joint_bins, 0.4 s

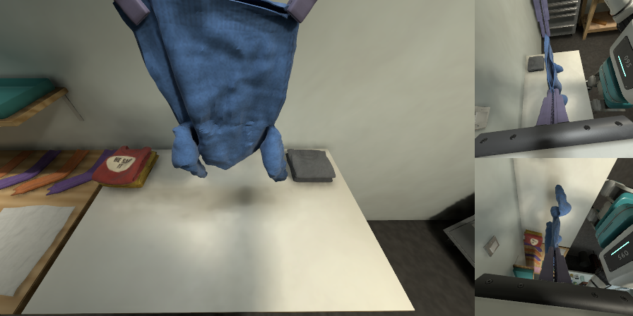R joints 126 26 -84 62 -43 100 -42, 456 -62 541, -6 54 -84, -99 -12 0, 3. L joints 135 43 -94 78 -40 96 -34, 432 143 541, 7 -54 -84, -99 -12 -1, 3. Torso joints 396. Base. Head 3 46. Camera 151 3 566, 70 4 -72, 5 -100 0

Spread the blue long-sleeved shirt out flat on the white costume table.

128 129 128 128 128 128 128 12 128 127 128 128 128 128 128 0 128 128 128 140 128 128
